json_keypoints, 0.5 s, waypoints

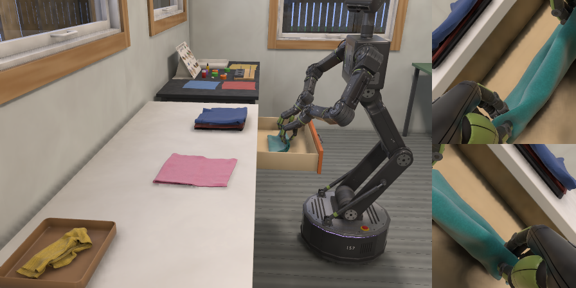R 394 -97 730, 7 -5 -100, 96 26 6, 4, tips 16 54 121, 20 74 125, 4 72 124, -13 71 122, -27 73 109. L 385 116 733, 6 6 -100, -96 26 -4, 1, tips 19 -48 119, 22 -65 126, 5 -63 125, -13 -57 121, -28 -59 109. Base. Camera 499 2149 1534, 13 -92 -38, -99 -14 0
{"right": {"points": [385.4, -90.7, 849.9, 382.6, -99.9, 729.7, 405.3, -93.8, 731.0], "thumb": [16.4, 54.4, 120.5], "index": [20.4, 73.5, 124.7], "middle": [4.1, 72.4, 124.2], "ring": [-12.9, 70.7, 121.9], "little": [-27.4, 73.1, 109.3]}, "left": {"points": [378.2, 108.7, 852.3, 375.1, 119.0, 732.3, 395.2, 113.5, 733.1], "thumb": [18.7, -48.3, 119.5], "index": [22.2, -65.1, 125.8], "middle": [4.8, -63.1, 125.3], "ring": [-12.9, -57.0, 121.2], "little": [-28.0, -59.5, 109.5]}, "base": [0.0, 0.0, 0.000]}

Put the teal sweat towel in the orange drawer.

{"right": {"points": [377.5, -90.8, 840.7, 375.3, -99.5, 720.6, 394.6, -94.4, 721.6], "thumb": [19.8, 77.9, 105.4], "index": [20.1, 57.4, 121.1], "middle": [4.4, 65.4, 122.2], "ring": [-12.8, 71.5, 121.8]}, "left": {"points": [368.2, 107.9, 843.3, 365.6, 118.0, 723.3, 384.9, 112.7, 724.1], "thumb": [18.9, -67.6, 108.7], "index": [20.6, -44.4, 118.3], "middle": [4.3, -52.6, 121.1], "ring": [-12.8, -57.4, 121.5], "little": [-27.9, -59.5, 109.5]}}
